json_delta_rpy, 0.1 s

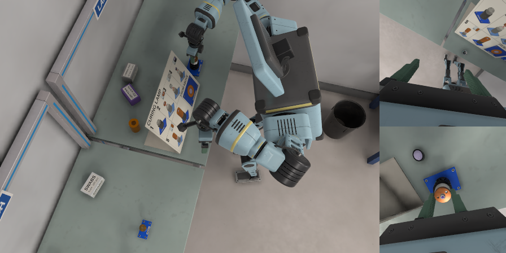R 415 -315 92, 1 0 -100, -40 -92 -1, 38. L 392 272 399, 0 0 -100, 0 -100 0, 110. Base. Camera 448 722 1521, 0 -40 -92, -100 1 0

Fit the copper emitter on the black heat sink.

{"right": {"grip": 0.29}}
